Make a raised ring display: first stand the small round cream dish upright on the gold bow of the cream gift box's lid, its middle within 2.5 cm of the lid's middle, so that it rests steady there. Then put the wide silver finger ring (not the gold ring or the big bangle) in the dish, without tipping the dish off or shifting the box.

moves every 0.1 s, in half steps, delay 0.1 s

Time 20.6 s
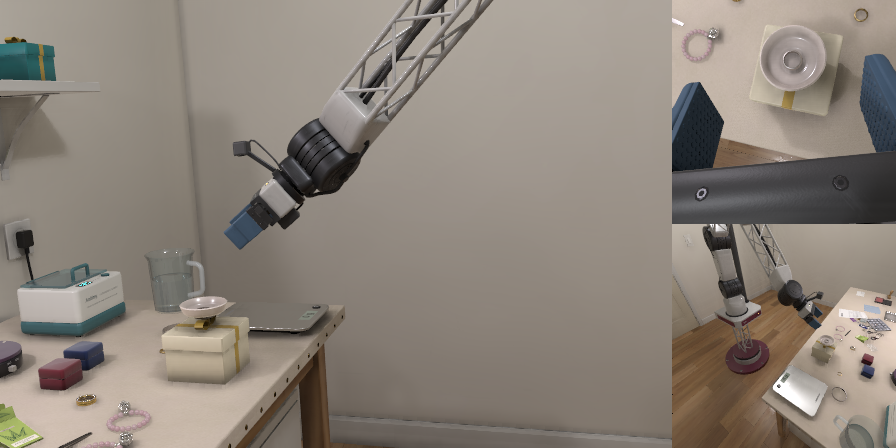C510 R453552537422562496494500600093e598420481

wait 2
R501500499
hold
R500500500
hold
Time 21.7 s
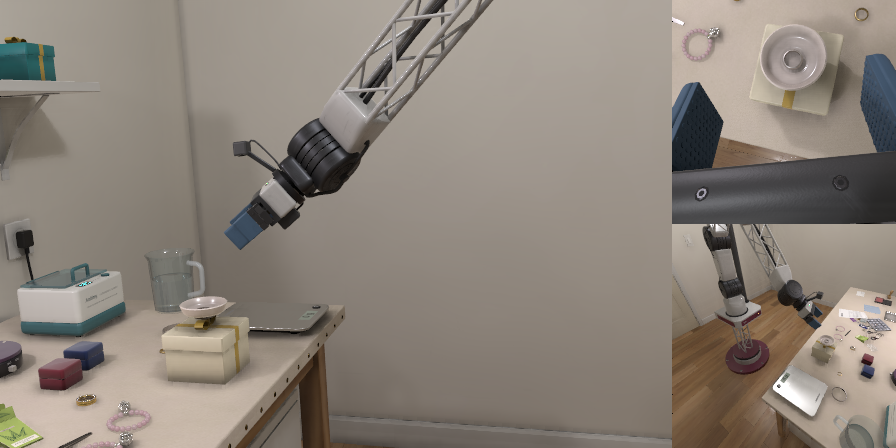C510 R454552537422562495494500600093e598420481

done
